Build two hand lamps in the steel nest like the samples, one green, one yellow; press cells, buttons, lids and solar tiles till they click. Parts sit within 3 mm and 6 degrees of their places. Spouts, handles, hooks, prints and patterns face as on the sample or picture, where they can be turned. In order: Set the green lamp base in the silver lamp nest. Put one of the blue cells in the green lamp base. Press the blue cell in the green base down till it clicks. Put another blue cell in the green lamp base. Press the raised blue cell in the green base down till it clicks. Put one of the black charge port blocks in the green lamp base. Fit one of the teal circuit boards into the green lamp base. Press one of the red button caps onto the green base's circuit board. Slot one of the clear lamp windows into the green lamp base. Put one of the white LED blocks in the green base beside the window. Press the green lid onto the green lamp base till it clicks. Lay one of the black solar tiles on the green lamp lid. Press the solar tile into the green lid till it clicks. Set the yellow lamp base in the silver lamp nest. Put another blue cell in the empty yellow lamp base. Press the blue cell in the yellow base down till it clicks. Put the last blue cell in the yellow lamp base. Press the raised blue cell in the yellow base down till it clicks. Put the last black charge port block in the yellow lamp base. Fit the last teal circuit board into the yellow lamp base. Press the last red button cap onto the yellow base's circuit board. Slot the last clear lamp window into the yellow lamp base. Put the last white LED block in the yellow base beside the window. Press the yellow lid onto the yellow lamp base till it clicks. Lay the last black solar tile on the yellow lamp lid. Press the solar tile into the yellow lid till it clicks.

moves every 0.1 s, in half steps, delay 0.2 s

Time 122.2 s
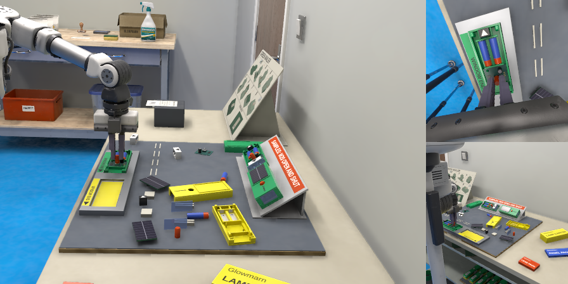C520 R442621544501600501600499504010e358538572

hold
hold
hold
hold
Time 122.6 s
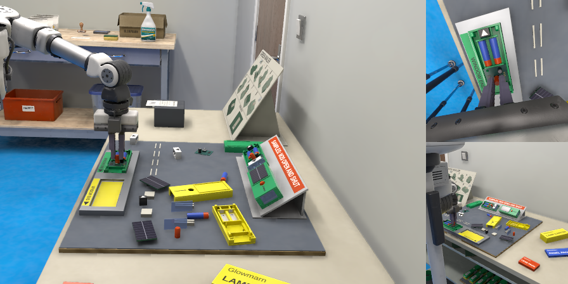C520 R442621544501600501600499504013e358538572

hold
hold
R500476500
R506452494500504500500
R528450467500520500500
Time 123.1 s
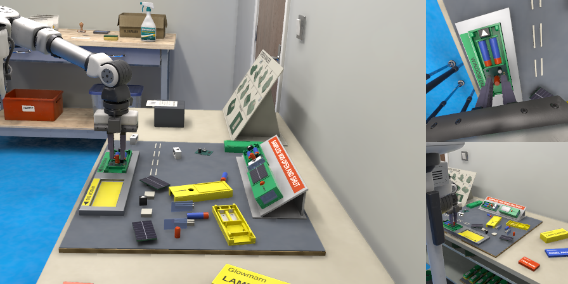C520 R442620544501600501600499504017e358538572

R552466440500540500496
R572484419500556500500
R579494411499566502500e630514515
R581500407499568502500
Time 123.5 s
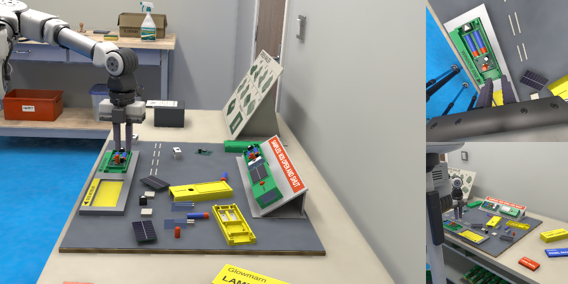C520 R449611536501600501599499485015e365533573

R581500407500570500500
R580500409501570498500
R580500409498568499500
R580502409498568499500
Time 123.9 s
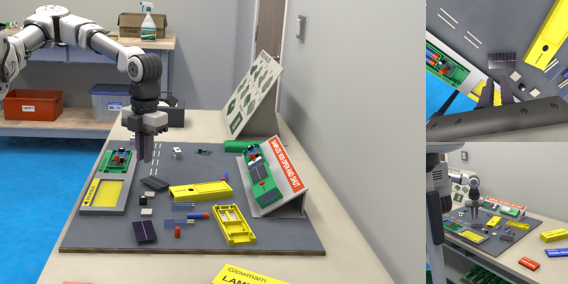C520 R466611517500600501580500440013e393536574

R577504412498566499500
R570512420501560498500
R559522433501552498500
R542534453498536499500
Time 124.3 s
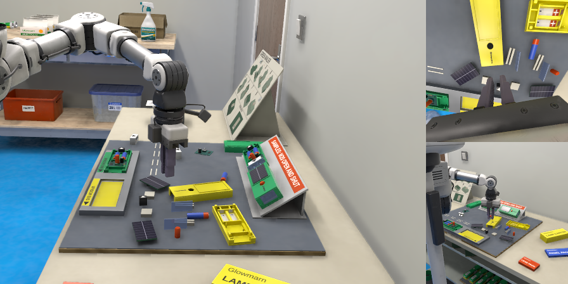C520 R482612498500600500542500409013e419538566

R524540472498520499500
R510538489
R503528497501502498500
R500516500
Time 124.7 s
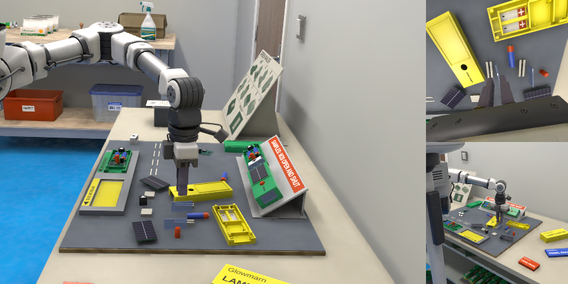C520 R489618489500600500521500402013e433543559

R500506500
hold
hold
R500510500
R500518500
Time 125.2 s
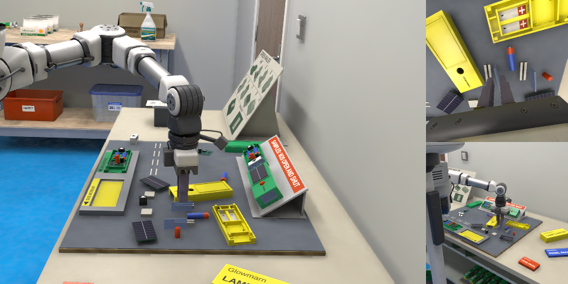C520 R490622489501600501520500402013e434545559

R500520500
R500514500498498499500
hold
R500502500500500500500
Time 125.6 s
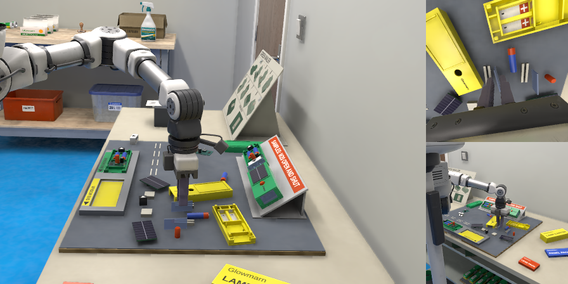C520 R490625489501600501520500402013e434547559

hold
R500500500500500500486
hold
hold
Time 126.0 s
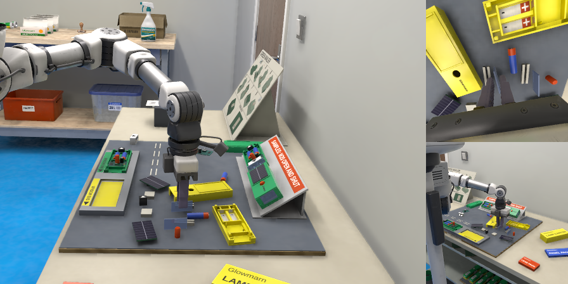C520 R490626489501600500521500402013e434547559

hold
hold
hold
R497470503
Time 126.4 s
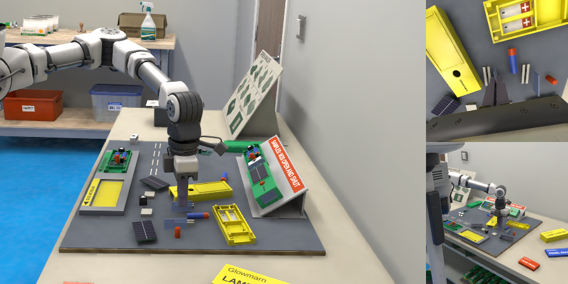C520 R490626489501600500521500402002e434547559

R488444511500502500500
R466432531500506500500
R444442553502508501500
R425462570501508503500
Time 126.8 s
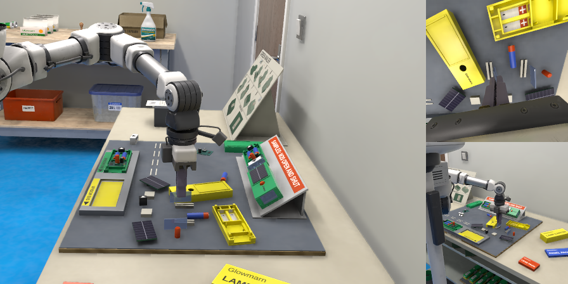C520 R489620490501600500520500402002e432544560

R417484575499508502500e388492550
R414496578499508502500e378504547
R416500579500508500500e373500537
R416500579502508501500e370498527
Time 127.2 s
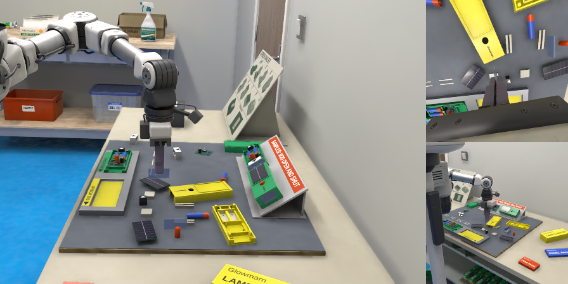C520 R473611505501600500514500401002e413539569

R416502579501508503500e367498518
R417504575499508502500
R422506573500506500500
R435514560500506500500
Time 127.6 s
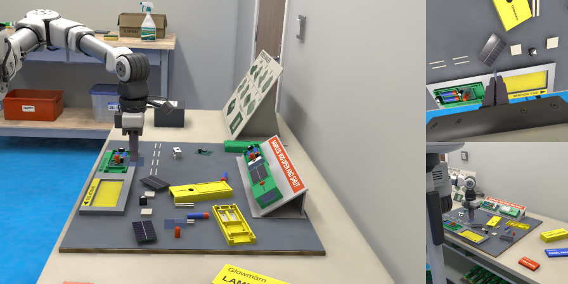C520 R456611521501600500508500400002e386539575

R453524545
R475532523
R493530508
R500518500
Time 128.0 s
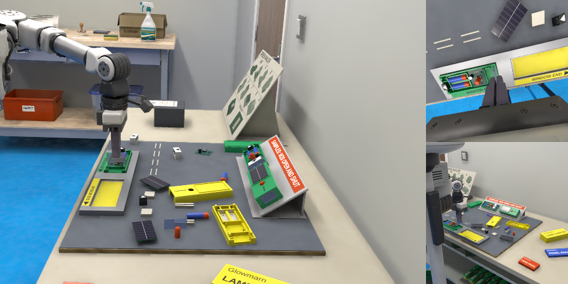C520 R443615533501600500505500400002e363540574

R500506500
hold
hold
hold
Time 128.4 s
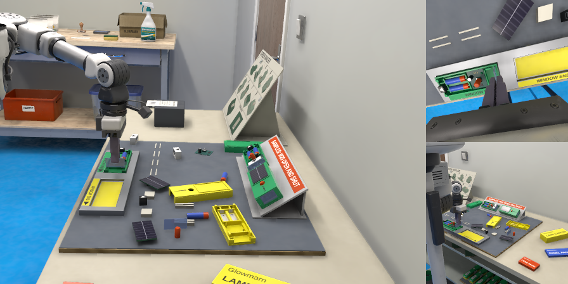C520 R443618533501600500505500400002e363542574

R500504500
R500508500
R500510500
R500510500
R500512500
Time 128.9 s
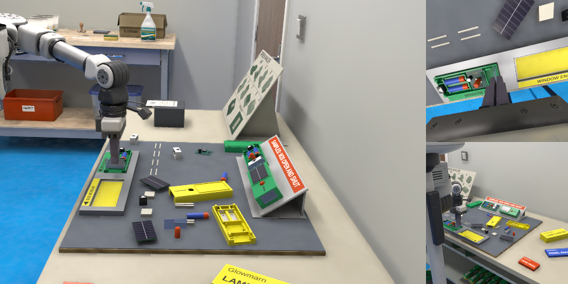C520 R443619533501600500505500400002e362542574

R500512500
R500512500
R500510500
hold
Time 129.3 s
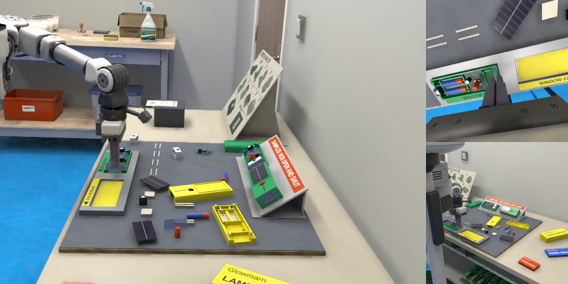C520 R443622533501600500505500400002e363544574

R500502500
hold
hold
R500500500500500500511
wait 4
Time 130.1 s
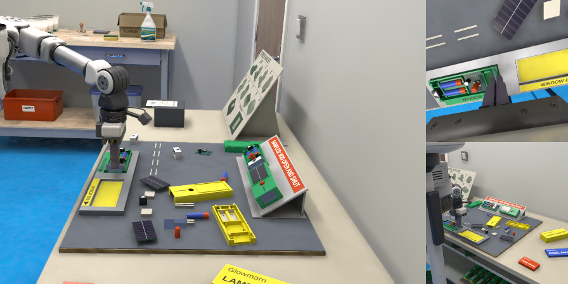C520 R443623533501600500505500400002e363544574

hold
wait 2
R505476504
R514454515500498500500
R540452543502492501500
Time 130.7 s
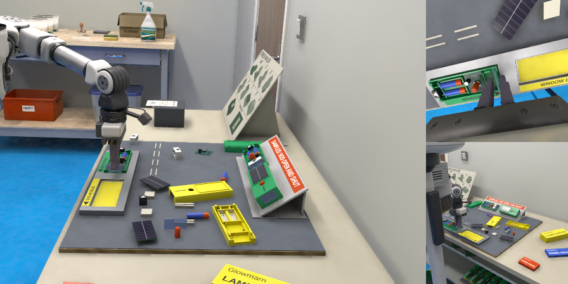C520 R443623533501600500505500400013e363544574

R564468571500488500538
R582486587500486500500
R588496596500484500500
R590500596500484500500
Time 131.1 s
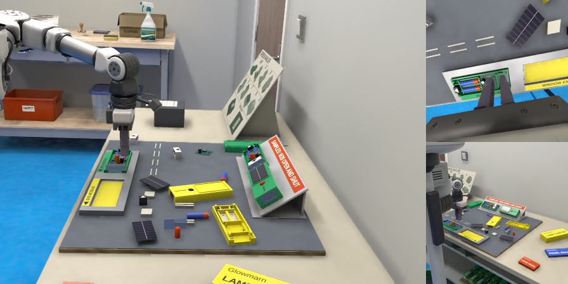C520 R450614541501600501509501400013e366540574

R588500596500484500500
R580504589503486499500
R571512577503486499500
R554524559503490499500
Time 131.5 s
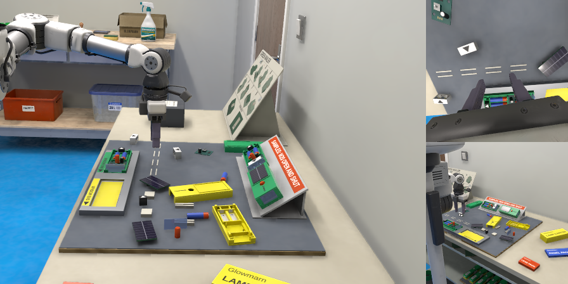C520 R468614561500600500521500402051e379542576

R538532543
R520534522501498498500
R508530507
R502518501
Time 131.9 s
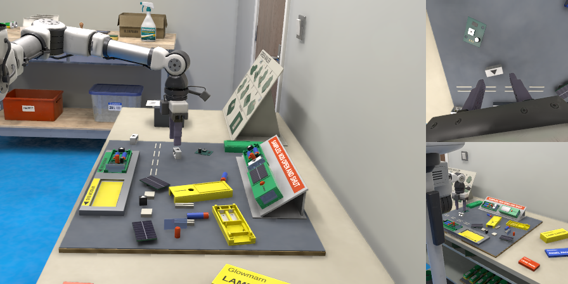C520 R480618574500600501527501404051e389546576

R500506500
hold
hold
R500508500
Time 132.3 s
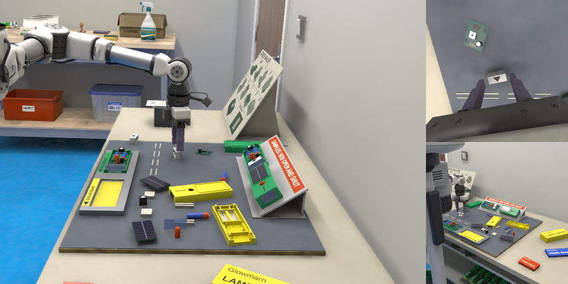C520 R481622575501600501528501404051e390548576

R500516500
R500516500499502502500
R500510500
hold
